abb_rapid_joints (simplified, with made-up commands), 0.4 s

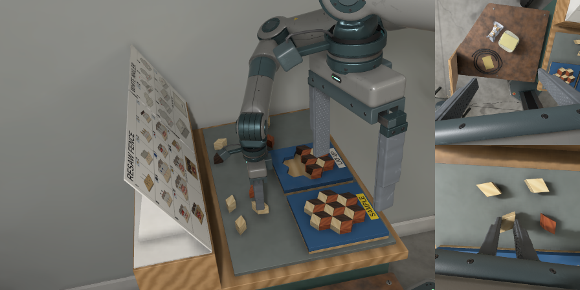R joints 67 50 -94 100 -109 71 -107, 567 -315 65, 0 0 -100, -35 -94 0, 26. L joints 121 31 -102 82 -65 98 -130, 647 198 549, 0 0 -100, 0 -100 0, 128. Torso joints 926. Base. Camera 965 610 955, -26 -79 -56, -91 39 -13
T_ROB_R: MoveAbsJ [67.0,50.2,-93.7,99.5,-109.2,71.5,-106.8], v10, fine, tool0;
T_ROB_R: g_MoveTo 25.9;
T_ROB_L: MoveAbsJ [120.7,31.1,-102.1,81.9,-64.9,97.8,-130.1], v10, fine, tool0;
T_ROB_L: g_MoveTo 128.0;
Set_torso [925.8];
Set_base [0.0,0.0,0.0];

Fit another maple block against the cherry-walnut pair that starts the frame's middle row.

T_ROB_R: MoveAbsJ [67.6,58.2,-92.9,112.2,-109.7,74.3,-84.2], v150, fine, tool0;
T_ROB_R: g_MoveTo 13.9;
T_ROB_L: MoveAbsJ [120.7,31.0,-102.1,82.0,-64.9,97.8,-130.1], v10, fine, tool0;
